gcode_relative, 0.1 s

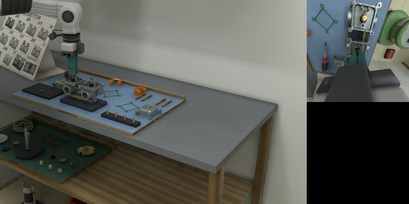R 624 31 140, 0 0 -100, -95 -31 0, 8. Base. Camera -581 -1080 705, 78 48 -39, 53 -85 2

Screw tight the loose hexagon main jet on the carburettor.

G91 G1 X-0.3 Y-0.3 Z-0.2 A-0.1 B0.2 C-11.2 S6.3
